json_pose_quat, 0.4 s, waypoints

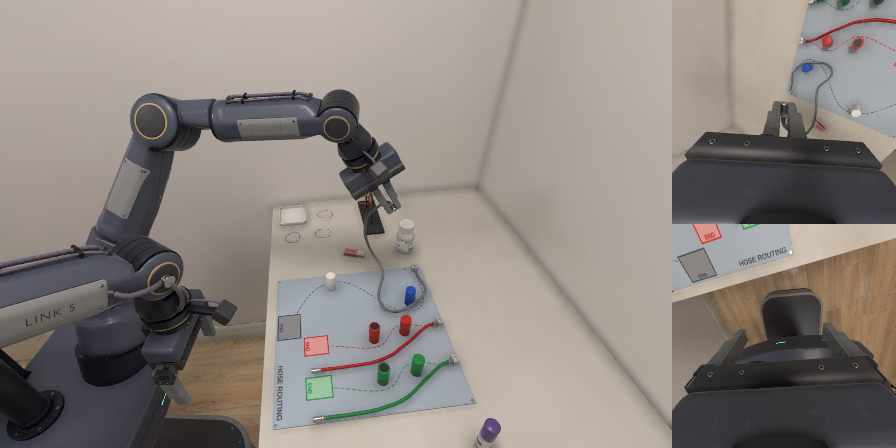R 306 40 181, 0 0 -100, 0 -100 0, 110. L 643 333 291, 45 9 -89, -85 -27 -46, 10. Camera 576 -258 713, -7 78 -62, 100 5 -4
{"right": {"position": [0.306, 0.040, 0.181], "rotation": [0.001, 1.000, 0.000, -0.001], "gripper": 0.110}, "left": {"position": [0.643, 0.333, 0.291], "rotation": [0.177, -0.782, 0.576, -0.158], "gripper": 0.010}}

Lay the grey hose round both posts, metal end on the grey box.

{"right": {"rotation": [0.000, 1.000, 0.000, -0.001]}, "left": {"position": [0.527, 0.401, 0.208], "rotation": [0.056, -0.732, 0.678, -0.027], "gripper": 0.000}}
